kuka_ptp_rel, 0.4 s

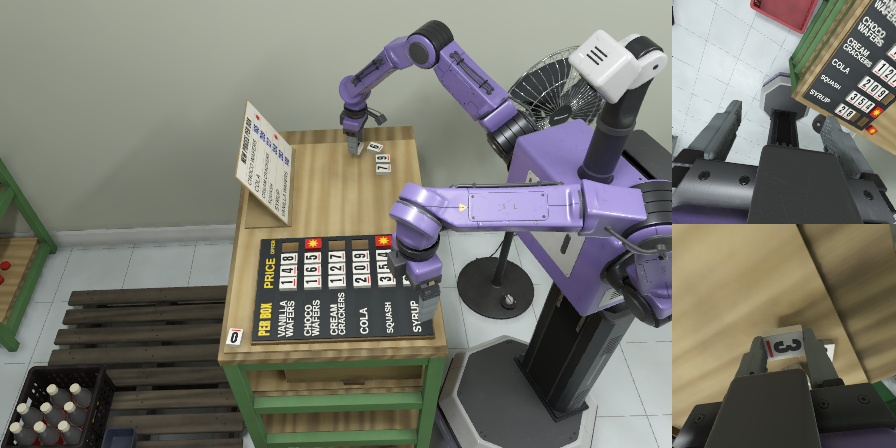R joints 147 45 -49 86 14 -47 -9, 301 -683 60, 1 0 -100, -67 -75 0, 44. L joints 159 3 28 78 20 -102 58, 500 99 404, 0 0 -100, 0 -100 0, 94. Torso joints 786. Base. Camera 801 624 1262, -20 -63 -75, -93 35 -5

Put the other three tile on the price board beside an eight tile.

R: PTP_REL {A1 7.42, A2 -10.65, A3 3.88, A4 21.75, A5 -10.34, A6 10.90, A7 -14.70}
R: GRIP(32.8)
L: PTP_REL {A1 -0.04, A2 -0.17, A3 0.07, A4 -0.14, A5 0.09, A6 -0.09, A7 0.14}
